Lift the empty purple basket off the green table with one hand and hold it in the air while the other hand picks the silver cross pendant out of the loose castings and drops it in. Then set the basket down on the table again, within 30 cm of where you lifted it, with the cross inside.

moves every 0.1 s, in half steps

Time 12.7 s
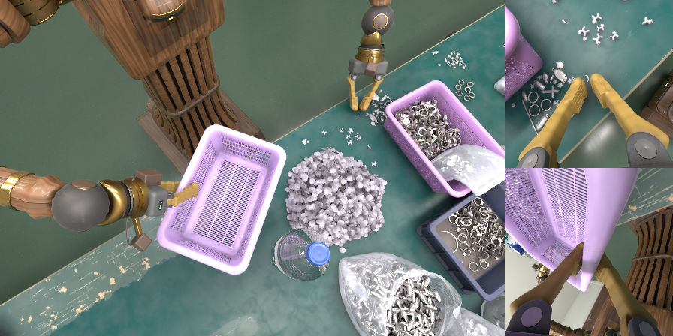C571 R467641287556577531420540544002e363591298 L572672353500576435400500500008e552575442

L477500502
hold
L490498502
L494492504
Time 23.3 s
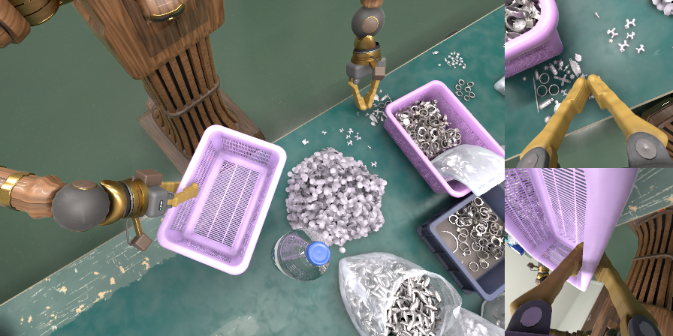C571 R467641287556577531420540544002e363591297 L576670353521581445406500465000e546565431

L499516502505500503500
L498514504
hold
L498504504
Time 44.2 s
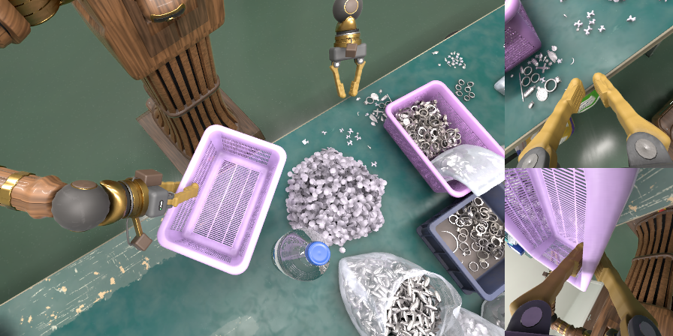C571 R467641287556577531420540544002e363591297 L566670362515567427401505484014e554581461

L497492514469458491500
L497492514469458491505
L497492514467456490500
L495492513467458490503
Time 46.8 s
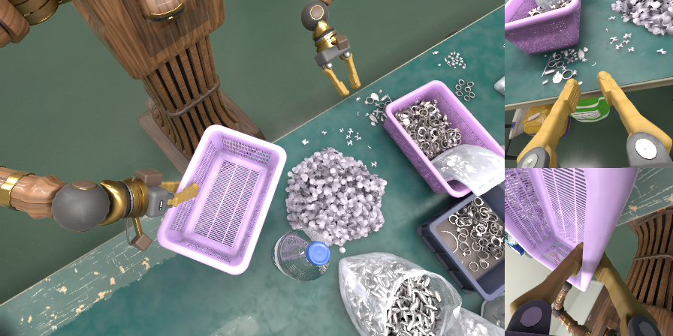C571 R467641287556577531420540544002e363590297 L568666364550548428418498442026e555597467

L537488467533510537500
L539496464534510540500
L539502464534510540500
L535506466534510540500e460358311
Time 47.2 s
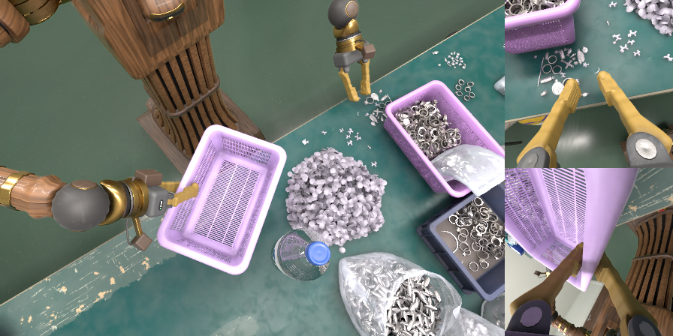C571 R467641287556577531420540544002e363590297 L573666359534569436416492447026e555583458

L532504472529508535500
L541494476524504528500e388372236
L545482478517500520500e377420248
L536486482513500514500e394472291
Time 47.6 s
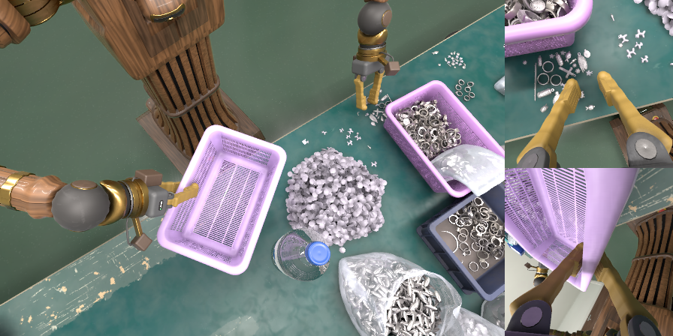C571 R467641287556577531420540544002e363591297 L579668354517582446416484449026e544563429

L518500487511502510500e425514347
L503518495e462540402
L498528504e485548441
L497526505
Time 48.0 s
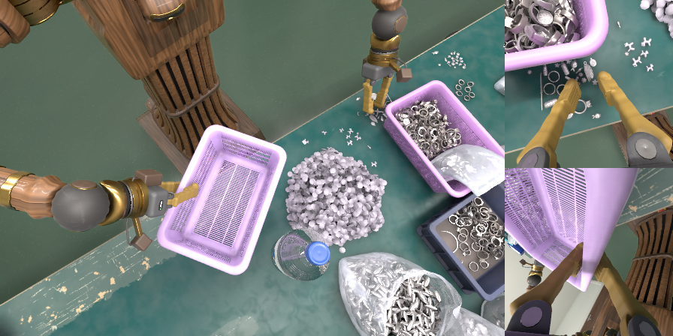C571 R467641287556577531420540544002e363591298 L582669351513585449416483449026e536561413

L496522507
hold
hold
hold
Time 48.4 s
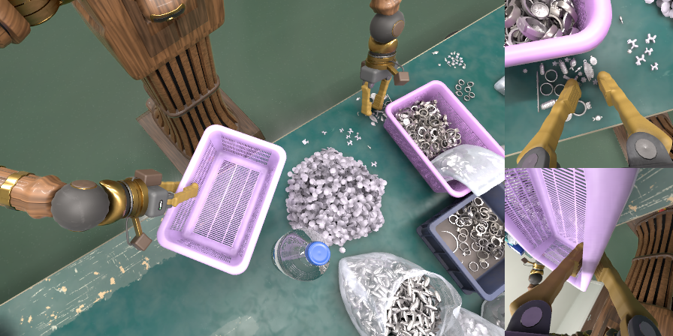C571 R467641287556577531420540544002e363591297 L582671352513585450416483449026e536563413

L498504508
L499504511
L502502514
L504502518
L505502521
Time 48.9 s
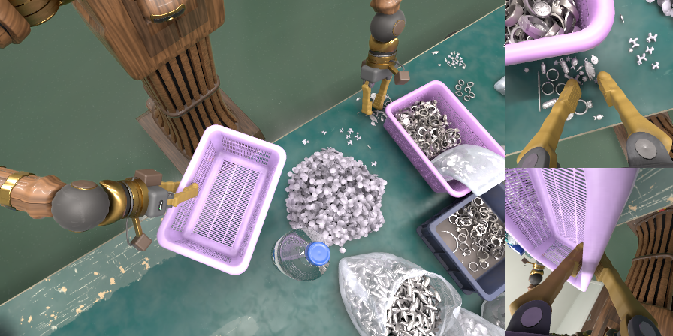C571 R467641287556577531420540544002e363591297 L582671352513585450416483449026e537563413

L504502518
hold
hold
L498494508
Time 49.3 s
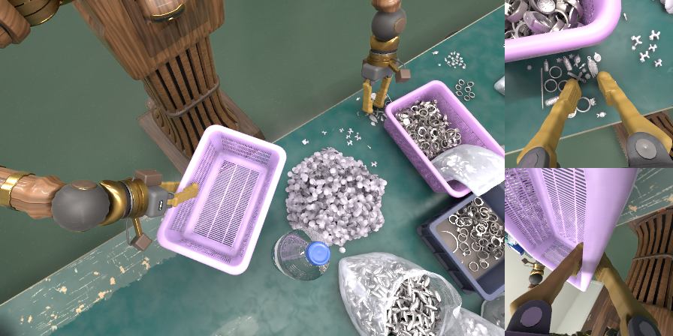C571 R467641287556577531420540544002e363591297 L583671353513585450416483449026e537563414

L497484505
L497476501498502499500
L498472495496508498500
L502478487493518496500
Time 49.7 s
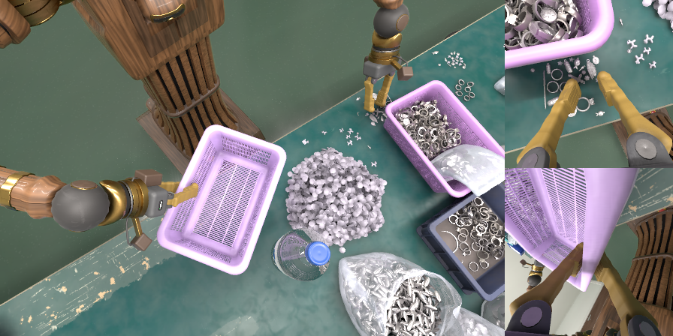C571 R467641287556577531420540544002e363591297 L583668352512585449415483451026e536561414

L504486479488528496500
L506494476487532495500
L505498478487530495500
L502504483489524495500
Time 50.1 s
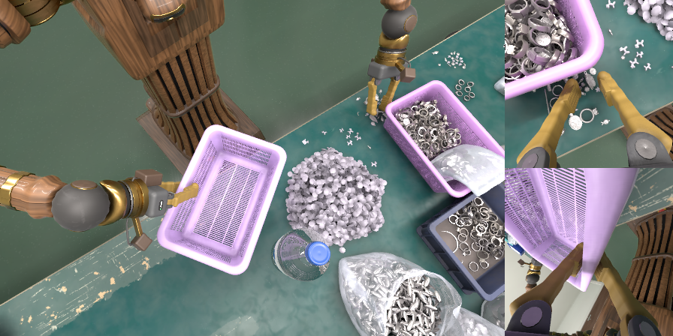C571 R467641287556577531420540544002e363591297 L584667348505581442408482466026e538564416

L500512491491516495500
L499518497
L499518502
L498516504
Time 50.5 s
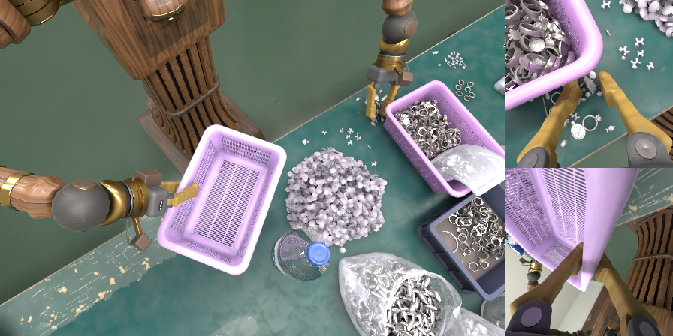C571 R467641287556577531420540544002e363591297 L584669347503580440406482472026e541568417

L498514504
L497510505500500500500
hold
hold
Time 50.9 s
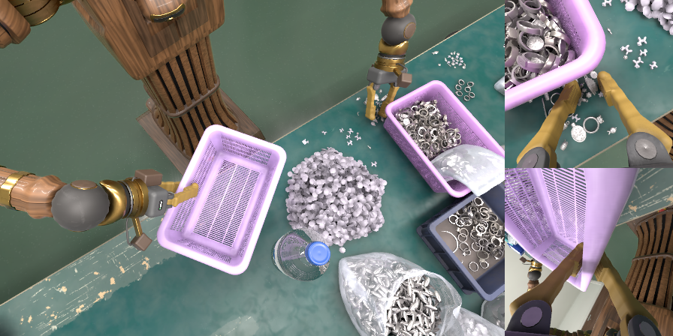C571 R467641287556577531420540544002e363591298 L584670347503580440406483472026e541569417

hold
L494504508500498500500
L490504511
L485504517500496500500
L483504520500494500500
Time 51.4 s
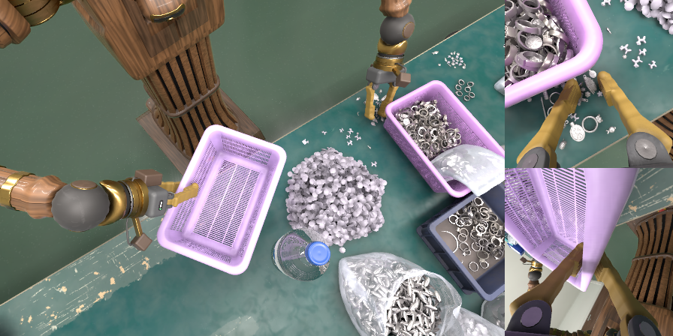C571 R467641287556577531420540544002e363591297 L584670347504580439406483472026e542569418

L482504522501494503500
L485504521501494503500
hold
L491504513
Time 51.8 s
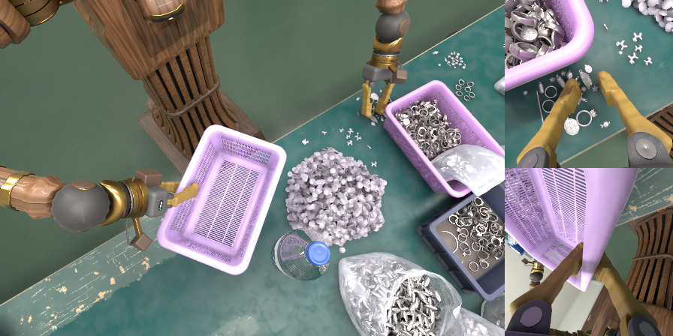C571 R467641287556577531420540544002e363591297 L582670349505580440406483470026e542567420

L495496511
L495486509
L498478508500494500500
L501474507501488498500
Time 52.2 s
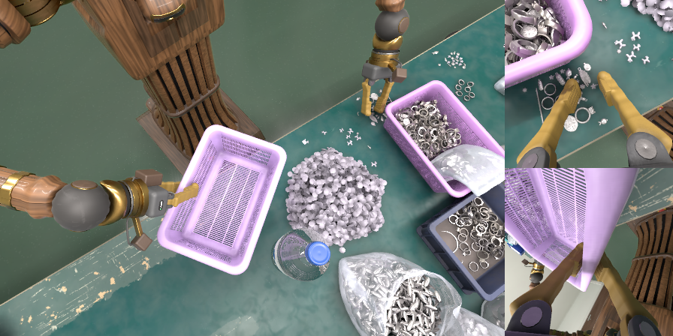C571 R467641287555577531420540544002e363591297 L581669350505580440407482469026e542566420

L503482508501476494500
L503492511502466492503
L500500513502456492500
L498504517505452491500
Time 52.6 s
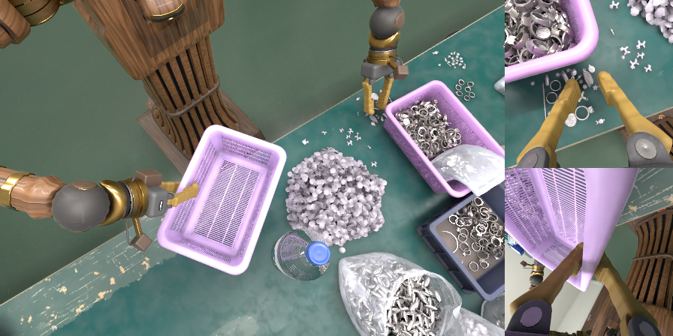C571 R467641287556577531420540544002e363591297 L582667350517580442412486455026e543564425

L500502518505450491500
L503500520504448488504
L504496518502448487500
L506492514502448487500
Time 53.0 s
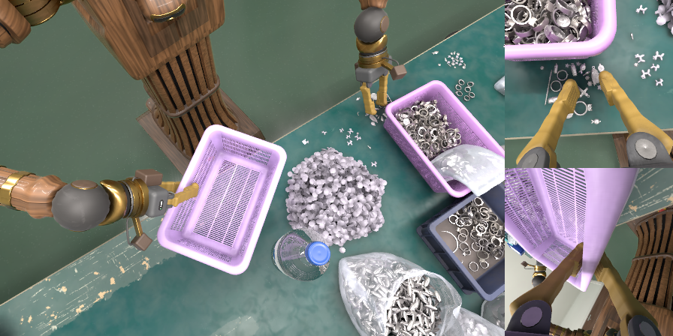C571 R467641287556577531420540544002e363591297 L583667351533580449424490436030e550572437

L509490513500448487500
L507494513502448487500
L506494514502448487500
L504494513502450487500
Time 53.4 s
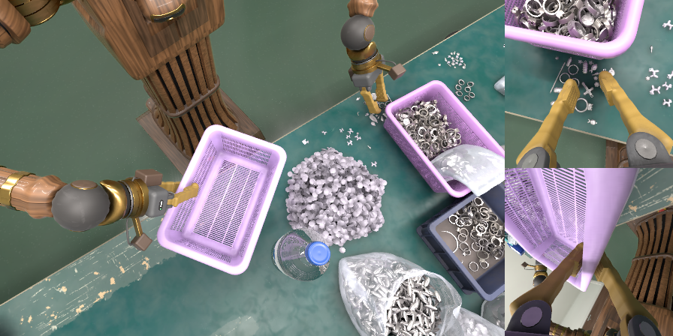C571 R467641287556577531420540544002e363591297 L585666353552577463447496415030e550574434

L503496515502452487500
L503496513503458490500
L502496510502468492500
L500498509503478495500
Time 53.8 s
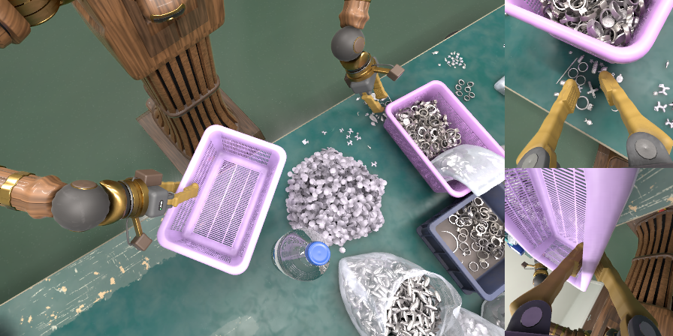C571 R467641287556577531420540544002e363591297 L586666354564574478468499405030e548574427

hold
L499498506501494498500
hold
hold
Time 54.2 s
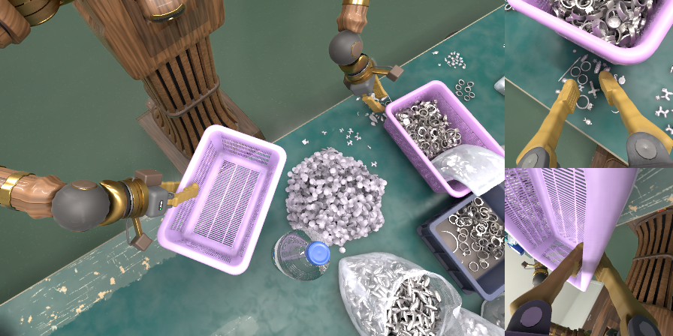C571 R467641287556577531420540544002e363591297 L586666355566573482473500404030e547575425

hold
L498498504500500500476
hold
hold
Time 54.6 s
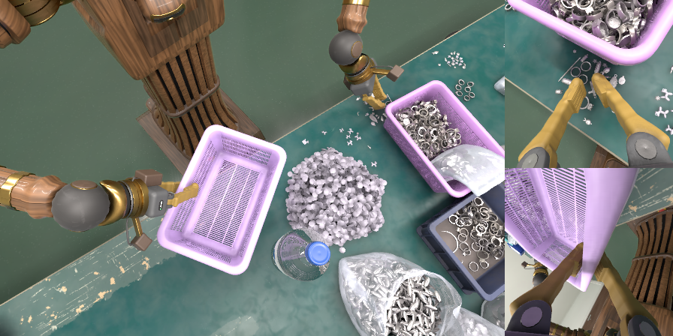C571 R467641287556577531420540544002e363591297 L586666355566573482473500404003e547575425

hold
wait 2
L500500504500498500500
L501506503501494503500
L506512501500490504500
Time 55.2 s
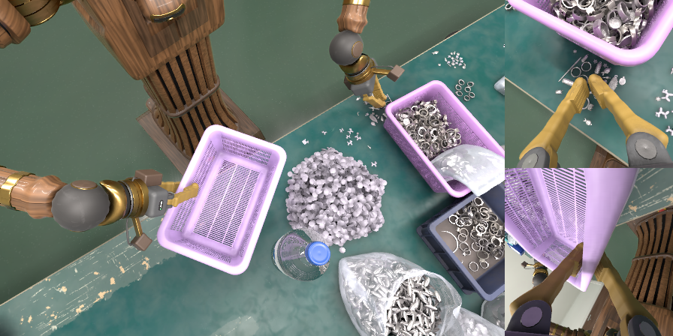C571 R467641287556577531420540544002e363591297 L586666355565573482474500403002e547575425

L510520498501488507500
L510524498501488507500
L506524501502490505500
L504522502
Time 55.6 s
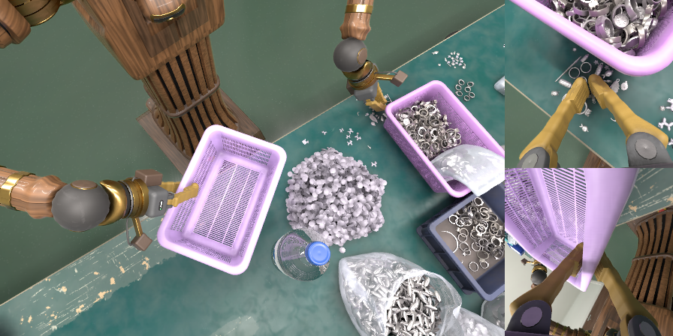C571 R467641287556577531420540544002e363591297 L588669354564576487480500402002e547578422

L501518503
L498514504
hold
hold
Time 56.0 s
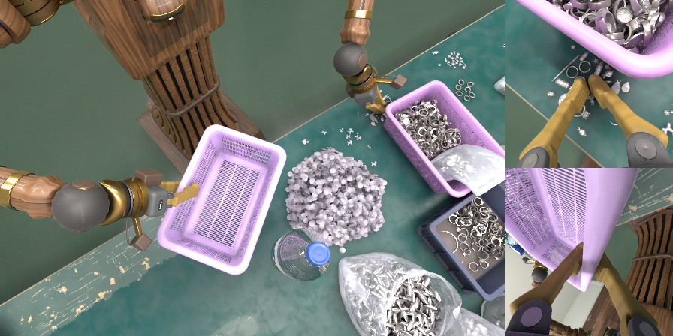C571 R467641287556577531420540544002e363591297 L589672354564576488481500402002e547580421

L495504504
L493504505500502500500
L493504505500506500500
L490504506502510501500
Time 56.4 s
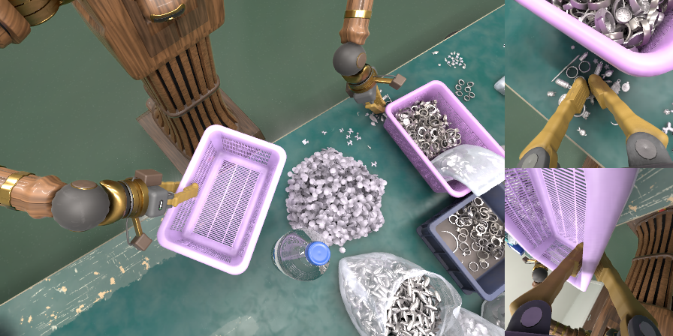C571 R467641287556577531420540544002e363591297 L588672354564576487480500402002e547579421

L488504505501516503500
L487504507501520503500
L488504505500524500500
L486504506500526500500
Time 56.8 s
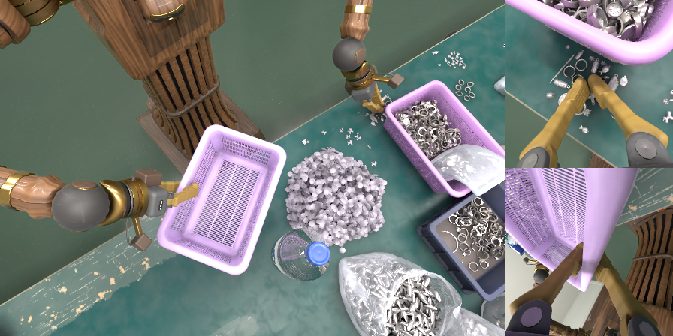C571 R467641287556577531420540544002e363591297 L587672354562576480470500405002e548579424

L483504503502530501500
L479504502502534501500
L475504501502536501500
L472504502502536501500
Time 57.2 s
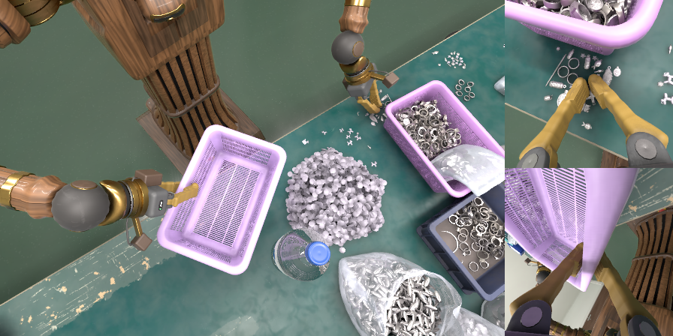C571 R467641287556577531420540544002e363591297 L585672353558576470454500411001e549578428

L470504501502536501500
L470504501502532501500
L470504502502530501500
L470504507500524500500
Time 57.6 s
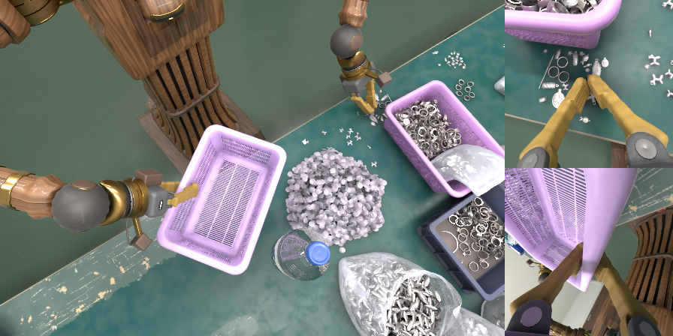C571 R467641287556577531420540544002e363591297 L581672352552576461439500420001e550577432

L470504510500522500500
L471504512500518500500
L472504515502516501500
L471504517502514501497
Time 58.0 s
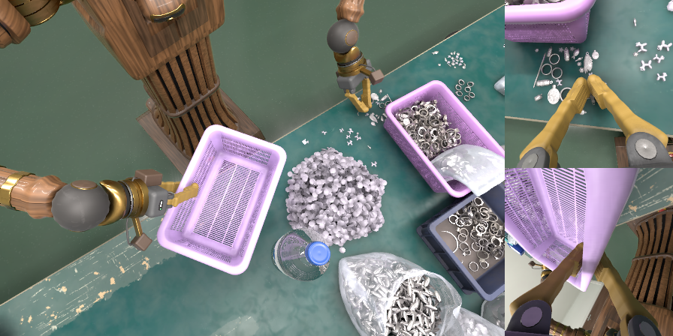C571 R467641287556577531420540544002e363591297 L577672353548576456432500427000e551577435

L469504518502514501500
L466506518502512501500
L465506520502512501500
L464506522502512501500
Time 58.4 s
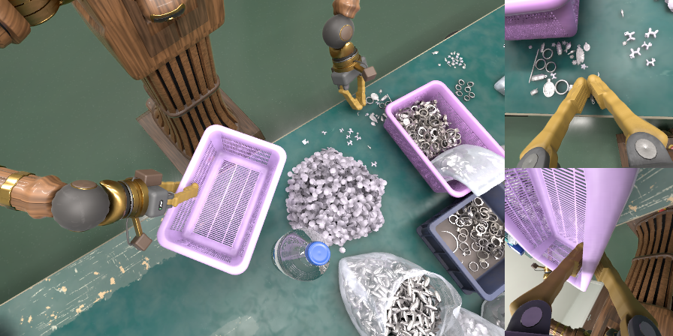C571 R467641287556577531420540544002e363591297 L573671355545576453428500431000e552577438

L465506525501514503500
L467508526501514503500
L471508526502514501500
L477510524502510501506
